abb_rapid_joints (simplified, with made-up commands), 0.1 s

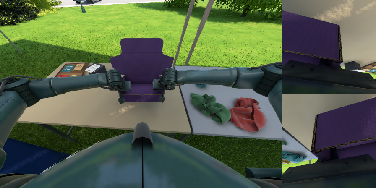R joints 86 34 -103 106 -129 70 -97, 524 -116 123, 50 0 -86, 1 100 0, 9. L joints 74 36 -89 108 -134 78 -103, 515 115 119, 49 0 -87, 0 100 0, 9. Torso joints 406. Base. Head 1 49. Camera 108 0 551, 66 1 -75, 1 -100 0
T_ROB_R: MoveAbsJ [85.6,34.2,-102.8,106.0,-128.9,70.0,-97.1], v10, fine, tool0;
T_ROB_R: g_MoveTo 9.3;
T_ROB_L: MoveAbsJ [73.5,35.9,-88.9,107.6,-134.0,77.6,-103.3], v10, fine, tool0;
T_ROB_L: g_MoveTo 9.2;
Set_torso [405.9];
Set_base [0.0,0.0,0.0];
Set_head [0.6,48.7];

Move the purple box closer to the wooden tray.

T_ROB_R: MoveAbsJ [85.6,34.0,-102.7,105.3,-128.2,70.6,-97.0], v30, fine, tool0;
T_ROB_R: g_MoveTo 7.4;
T_ROB_L: MoveAbsJ [73.5,36.3,-89.1,108.0,-134.2,77.3,-103.8], v40, fine, tool0;
T_ROB_L: g_MoveTo 6.9;
Set_base [-1.1,8.6,-0.7];
